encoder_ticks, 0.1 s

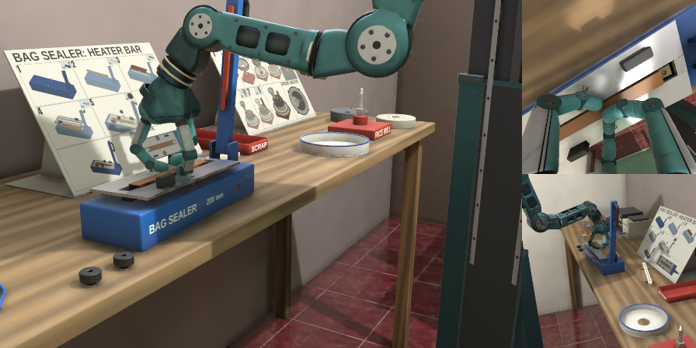R joints 43 9 93 9 -65 158, 385 -279 74, -7 -5 -100, -91 41 5, 11, tips 0 -20 137, 0 0 126, -18 10 137. Torso joints 807. Base. Camera 676 640 326, -42 -87 -26, -90 44 0
2535,2147,3106,2149,1308,3851,11,0,-20,137,0,0,126,-18,10,137,807,0,0,2048

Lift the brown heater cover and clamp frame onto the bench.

2535,2150,3137,2147,1275,3856,0,0,-4,126,0,0,125,3,-3,119,807,0,0,2048
